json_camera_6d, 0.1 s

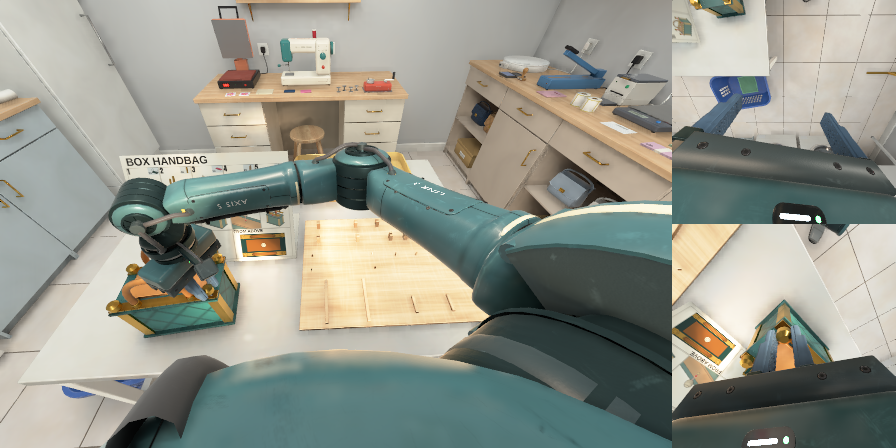R -252 123 469, 0 70 72, -35 67 -65, 21. L -606 80 141, 0 69 72, -17 71 -68, 110. Base. Head -29 46. Camera 582, 0 -70 -72
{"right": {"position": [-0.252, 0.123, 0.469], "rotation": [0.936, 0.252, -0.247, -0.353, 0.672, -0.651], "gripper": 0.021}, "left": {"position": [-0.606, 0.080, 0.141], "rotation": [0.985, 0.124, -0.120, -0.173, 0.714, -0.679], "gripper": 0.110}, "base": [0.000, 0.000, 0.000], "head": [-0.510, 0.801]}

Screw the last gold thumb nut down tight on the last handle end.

{"right": {"position": [-0.251, 0.127, 0.472], "rotation": [0.936, 0.252, -0.247, -0.353, 0.672, -0.651], "gripper": 0.000}, "left": {"position": [-0.606, 0.080, 0.141], "rotation": [0.985, 0.124, -0.120, -0.173, 0.714, -0.679], "gripper": 0.110}, "base": [0.000, 0.000, 0.000], "head": [-0.508, 0.801]}
